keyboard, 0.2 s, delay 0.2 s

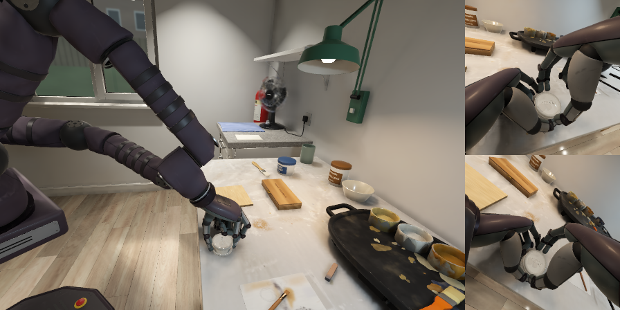R -8 418 465, 0 100 1, 97 0 26, 56, tips 15 6 140, 24 77 141, 7 77 140, -9 32 70, -22 32 62. L -7 445 469, 17 64 -75, -97 0 -22, 31, tips 15 -9 140, 15 -71 140, 7 -38 66, -9 -36 58, -23 -36 52. Camera 458, 2 35 94, 100 -4 0

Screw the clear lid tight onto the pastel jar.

R> r2 x7 index 0 4 0 middle 0 4 -1 L> x15
